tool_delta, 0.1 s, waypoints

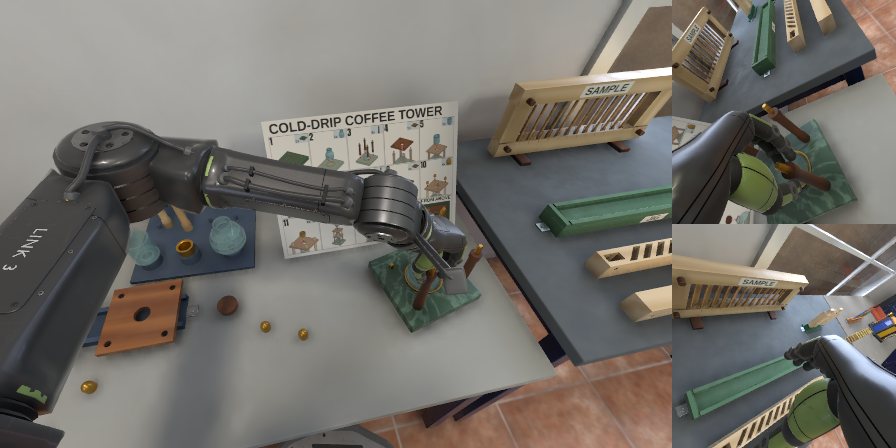R 530 216 409, 0 100 -1, 66 0 75, 96, tips 15 -12 123, 21 106 124, 4 106 125, -13 107 122, -28 104 102. L 158 443 279, 2 100 0, -88 2 -48, 19, tips 15 -29 124, 24 -63 125, 6 -63 125, -10 -43 56, -22 -41 51. Base. Camera 1307, 0 75 66, 100 0 0

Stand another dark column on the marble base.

R500500500 L500500481500500500511t500506500i500494500m500494500r500503505l501503504 B500500500
